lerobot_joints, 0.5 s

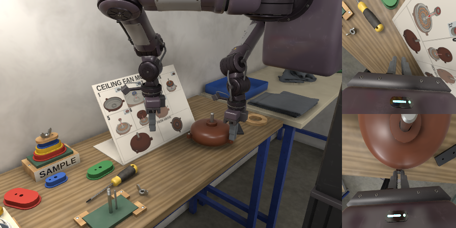R joints 73 19 -123 107 -56 -26 -18, 289 -62 52, 0 0 -100, 21 -98 0, 8. L joints 91 41 -123 98 -58 -4 20, 453 208 132, 0 -1 -100, 81 -59 1, 13. Torso joints 924. Base. Camera -215 796 577, 64 -65 -41, -71 -70 1
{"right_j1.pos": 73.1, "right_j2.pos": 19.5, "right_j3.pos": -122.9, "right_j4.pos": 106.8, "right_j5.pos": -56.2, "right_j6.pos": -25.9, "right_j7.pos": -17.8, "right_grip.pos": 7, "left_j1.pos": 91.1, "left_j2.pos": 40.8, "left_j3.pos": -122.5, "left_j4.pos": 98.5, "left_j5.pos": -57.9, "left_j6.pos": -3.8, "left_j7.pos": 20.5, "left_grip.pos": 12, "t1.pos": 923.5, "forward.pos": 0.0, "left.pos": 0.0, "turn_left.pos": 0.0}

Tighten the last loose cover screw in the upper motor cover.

{"right_j1.pos": 66.8, "right_j2.pos": 22.3, "right_j3.pos": -115.4, "right_j4.pos": 105.5, "right_j5.pos": -61.5, "right_j6.pos": -29.7, "right_j7.pos": 14.4, "right_grip.pos": 21, "left_j1.pos": 91.1, "left_j2.pos": 40.8, "left_j3.pos": -122.5, "left_j4.pos": 98.5, "left_j5.pos": -57.9, "left_j6.pos": -3.9, "left_j7.pos": 20.5, "left_grip.pos": 12, "t1.pos": 923.6, "forward.pos": 0.1, "left.pos": -0.1, "turn_left.pos": 0.0}
